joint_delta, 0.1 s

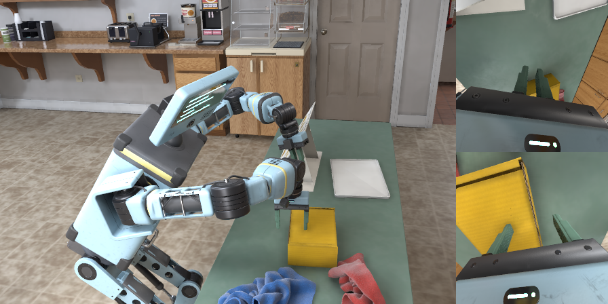R joints 139 17 -104 86 -75 82 -25, 551 -58 92, 1 0 -100, -100 -1 -1, 80. L joints 150 53 -105 105 -82 75 -63, 566 255 174, 30 -13 -95, 86 -39 33, 16. Torso joints 304. Base. Camera 608 -1392 952, -18 90 -40, 98 17 -5

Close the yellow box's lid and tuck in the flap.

R526515510511516519497500 L480480521475523483404496
